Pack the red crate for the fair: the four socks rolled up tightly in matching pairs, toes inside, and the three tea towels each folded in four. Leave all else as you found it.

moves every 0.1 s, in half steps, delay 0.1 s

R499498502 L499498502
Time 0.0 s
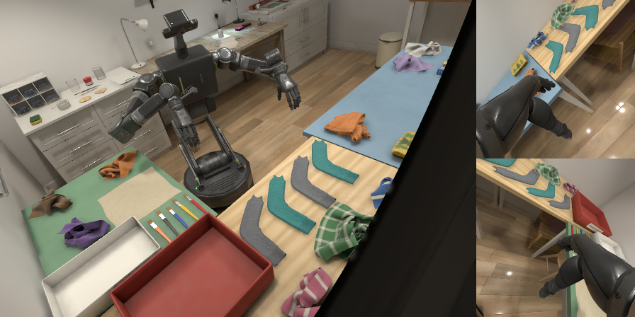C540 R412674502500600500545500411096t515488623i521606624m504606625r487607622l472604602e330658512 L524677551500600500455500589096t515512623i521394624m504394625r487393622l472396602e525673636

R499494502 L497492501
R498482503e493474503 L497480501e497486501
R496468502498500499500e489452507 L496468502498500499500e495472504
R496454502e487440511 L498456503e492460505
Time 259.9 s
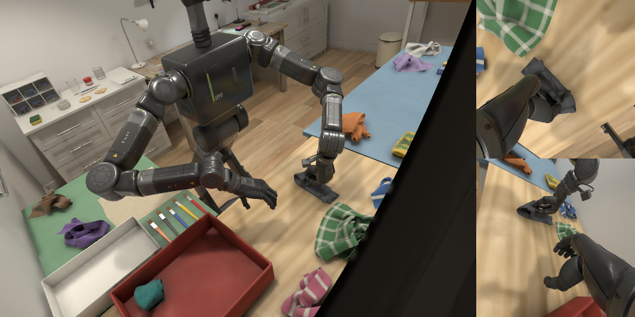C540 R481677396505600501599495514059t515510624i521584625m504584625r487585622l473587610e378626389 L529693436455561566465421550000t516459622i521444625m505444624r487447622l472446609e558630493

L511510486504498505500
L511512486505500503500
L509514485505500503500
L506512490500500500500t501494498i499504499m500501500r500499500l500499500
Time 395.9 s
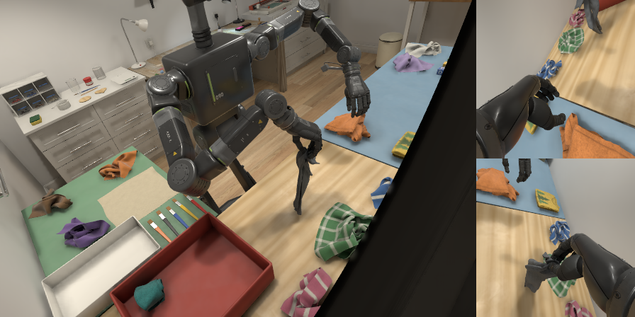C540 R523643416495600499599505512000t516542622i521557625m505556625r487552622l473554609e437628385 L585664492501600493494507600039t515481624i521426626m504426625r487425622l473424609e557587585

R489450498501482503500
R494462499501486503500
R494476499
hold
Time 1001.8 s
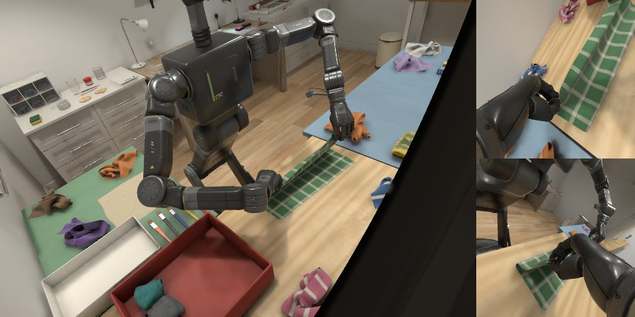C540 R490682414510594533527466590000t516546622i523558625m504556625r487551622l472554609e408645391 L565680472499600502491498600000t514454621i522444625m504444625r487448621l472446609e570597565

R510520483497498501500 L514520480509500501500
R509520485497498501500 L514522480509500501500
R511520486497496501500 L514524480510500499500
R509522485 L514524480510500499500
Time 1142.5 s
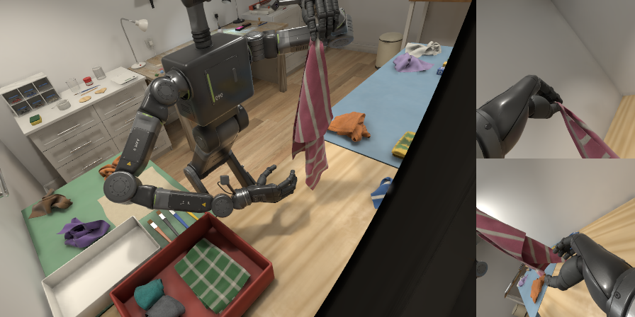C540 R504657409560495580580500440052t515513624i521580625m503580625r487581621l472582609e383637392 L533561423497567426502575567000t515457624i522447626m504449626r488453621l472451610e576594524

R504498521500506500500t500506500m501499500
R508498530500512500500t500502500m500498500
R511496537500516500500t500506500i500497500
R516496540500516500500t500499500i501500500
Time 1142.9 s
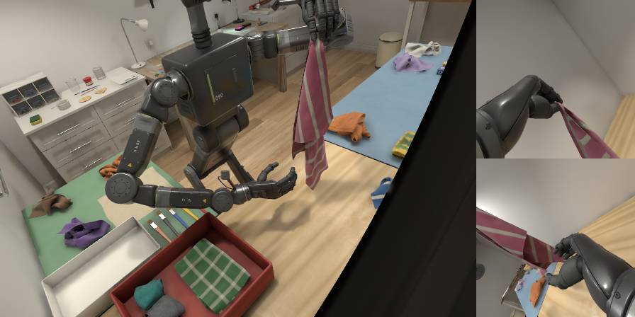C540 R506657413565495576576500435047t515517624i521578625m504579625r488579621l472581609e382640394 L533561423497567426502575567000t515457624i522447626m504449626r488453621l472451610e576594524

R521496538500512500500i500501500
R526496534500508500500t500497500i500501500
R528496531
R529496529
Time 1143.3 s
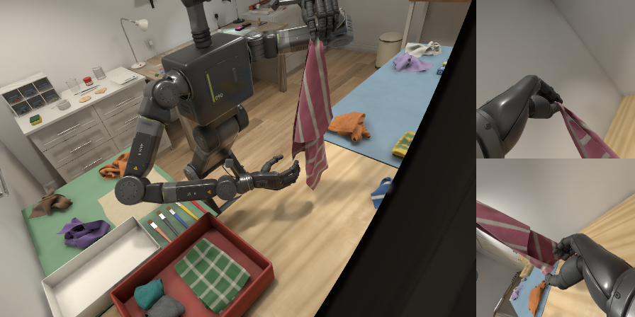C540 R510656420571495570571500429047t515516624i521578625m504578625r488579621l472581609e382650402 L533561424497567426502575567000t515457624i522447626m504449626r488453621l472451610e576594524

R526498527
R520496521
R514496515
R507498509
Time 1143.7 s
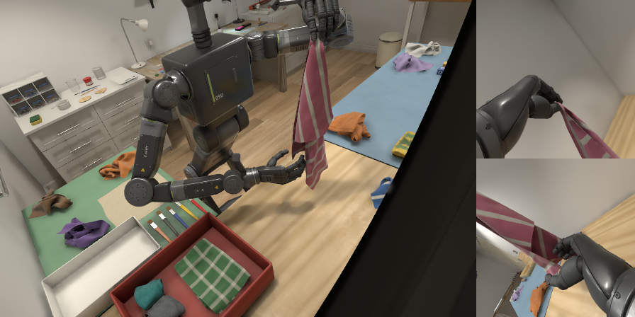C540 R516656425571495570571500429048t515516624i521578625m504578625r488579621l472581609e387655405 L533561424497567426502575567000t515457624i522447626m504449626r488453621l472451610e576594524

hold
hold
R500498500t500503500i500497500m500497500r500497500l500498500
Ri500498500m500499500l500496500
Rt501510499i500495499m500498500
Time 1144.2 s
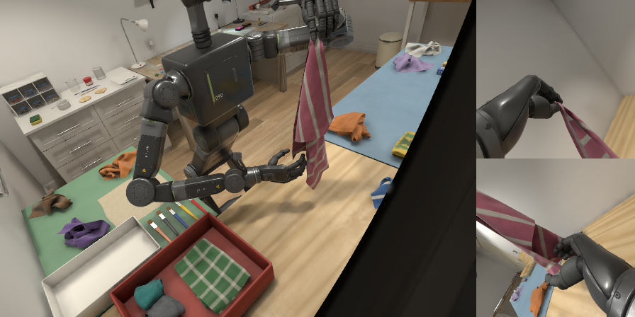C540 R516656426571495570571500429045t515517624i521577625m504577625r488578621l472580609e388656405 L533561424497567425502575567000t515457624i522447626m504449626r488453621l472451610e576594524

Rt500502500i500499500
Rt500506500i500496500m500497500r500497500l500497500
Rt499499500i500499500m500498500r500498500l500499500
Rt500502500m500499500r500497500l500498500
Rt501509498i500495499m500497499
Rt500502500i500497500m500495500r500496500l501496500
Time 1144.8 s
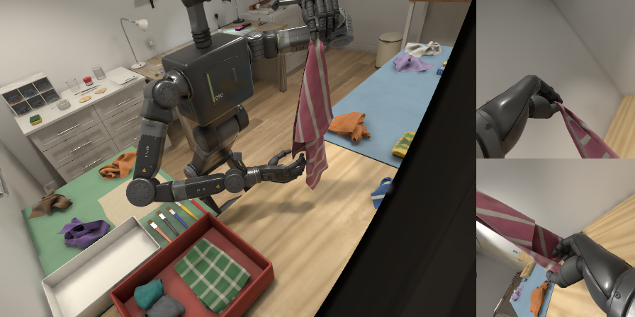C540 R516656426571495570571501429036t515522624i521573625m504574625r488574621l472576609e388656405 L533561424497567425502575567000t515457624i522447626m504449626r488453621l472451610e576594524

hold
Rt499499501m500500501
Rt500508499i500497500m500499500l500499500
Rt500502500m500497500r499497500l500497500
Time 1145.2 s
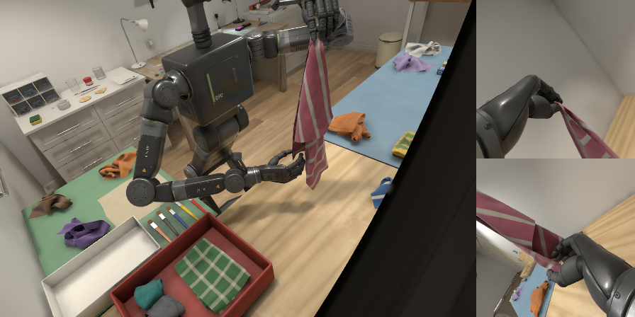C540 R516656426571495570571501429030t515525624i521570625m504570625r488570621l473572609e388656405 L533561424497567425502575567000t515457624i522447626m504449626r488453621l472451610e576594524

Rt500502500i500499500m500498500
Rt500497501i500500501m500498500r500499500l500498500
Rt500501500i500499500r500499500l500499500
Rt501508498i500495499m500498499r500496500l500496500
Rt500502500i500495500m500495500
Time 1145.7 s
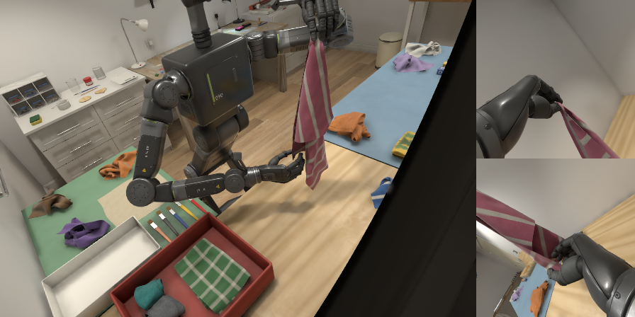C540 R516656426571495570571501429025t515528624i521568626m504568625r488568621l473570610e388656405 L533561424497567425502575567000t515457624i522447626m504449626r488453621l472451610e576594524

Rt500503500i500498500m500499500
Rt499496502i500501501m500500501
Rt499500500i500499500m500499500
Rt501508498i500494499m500497499
Rt500502500i500496500m500495500r500497500l500497500
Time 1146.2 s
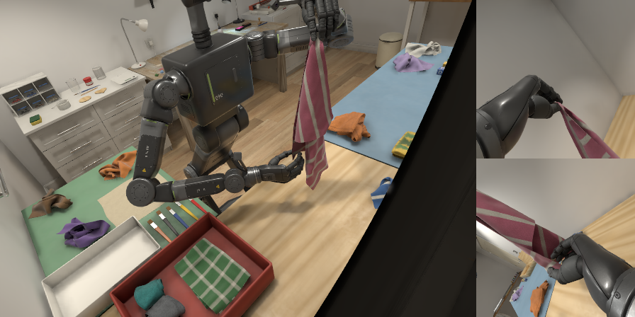C540 R516656426571495570571501429019t515531624i521564626m504566625r487564621l473566610e388656405 L533561424497567425502575567000t515457624i522447626m504449626r488453621l472451610e576594524

Rt500502500i500496500m500496500r500496500l500494500
Rt499500502i500497501m500496501r500495500
Rt500502501i500495500m500495500r500495500l500494500
Rt500503500i500495500m500495500r500495500l500494500
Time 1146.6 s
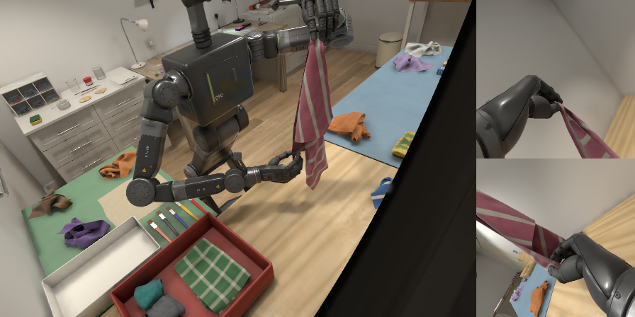C540 R516656426571495570571501429010t515534624i521559625m504560625r487560621l472561610e388656405 L533561424497567425502575567000t515457624i522447626m504449626r488453621l472451610e576594524

Rt500506500i500494500m500495500r500495500l500494500
Ri500495500m500495500r500495500l500495500
Rt500505500i500495499m500495500r500495500l500496500
Rt500507499i500493498m500494499r500495500l500495500
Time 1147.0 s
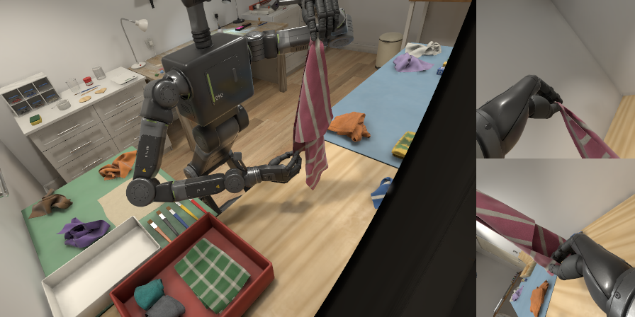C540 R516656426571495570571501429000t515539625i521553626m504555626r487554621l472554610e388656405 L533561424497567425502575567000t515457624i522447626m504449626r488453621l472451610e576594524

Rt500508499m500494499r500495500
Rt500505498i500496499m500498499r500496500
Rt501514495i499492497m501495498
Rt501522491i498487495m501493496
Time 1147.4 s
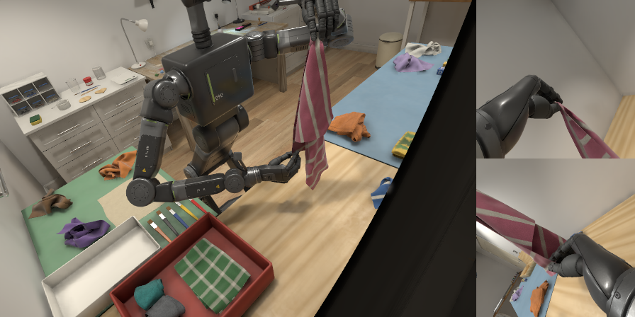C540 R516656426571495570571501429000t515538626i522553626m503552627r487548622l472550610e388656405 L533561424497567425502575567000t515457624i522447626m504449626r488453621l472451610e576594524

Rt502526490i498486494
Rm501493496
hold
hold
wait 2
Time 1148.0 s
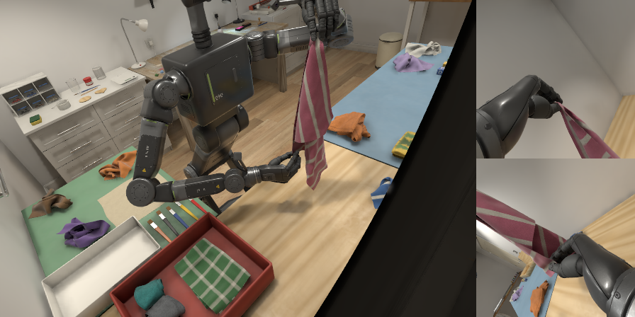C540 R516656426571495570571501429000t516540625i522553626m504552626r487547622l472549610e388656405 L533561424497567425502575567000t515457624i522447626m504449626r488453621l472451610e576594524

hold
hold
hold
hold
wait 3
